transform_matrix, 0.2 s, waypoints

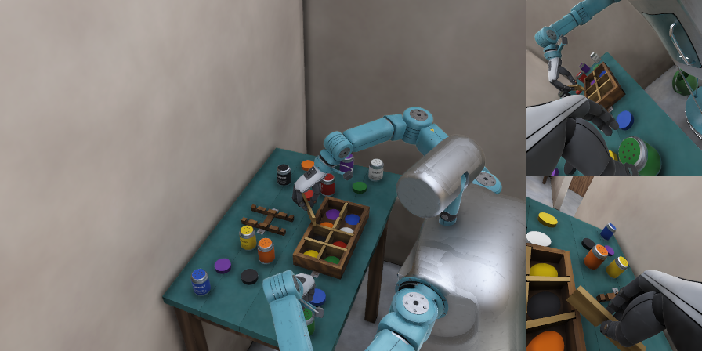R 567 -74 945, 0 0 -100, 65 76 0, 4, tips 16 37 124, 21 56 125, 4 56 125. L 372 266 947, 0 0 -100, -26 97 0, 56, tips 15 -11 124, 21 -83 126, 4 -83 125. Base. Camera -55 914 2004, 49 -61 -62, -82 -57 -8
right matrix: -0.757 0.653 0.002 0.567 0.653 0.757 0.002 -0.074 0.000 0.003 -1.000 0.945; gripper: 0.004; thumb: 0.016 0.037 0.124; index: 0.021 0.056 0.125; middle: 0.004 0.056 0.125
left matrix: -0.966 -0.259 0.000 0.372 -0.259 0.966 0.001 0.266 -0.001 0.001 -1.000 0.947; gripper: 0.056; thumb: 0.015 -0.011 0.124; index: 0.021 -0.083 0.126; middle: 0.004 -0.083 0.125
base: 0.000 0.000 0.000

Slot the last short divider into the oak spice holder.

right matrix: -0.927 0.376 -0.003 0.534 0.376 0.927 0.001 -0.094 0.003 0.000 -1.000 0.946; gripper: 0.000; thumb: 0.016 0.049 0.119; index: 0.020 0.049 0.122; middle: 0.004 0.052 0.123
left matrix: -0.966 -0.259 0.001 0.372 -0.259 0.966 0.002 0.266 -0.001 0.002 -1.000 0.947; gripper: 0.057; middle: 0.004 -0.084 0.125
base: -0.001 0.000 0.000
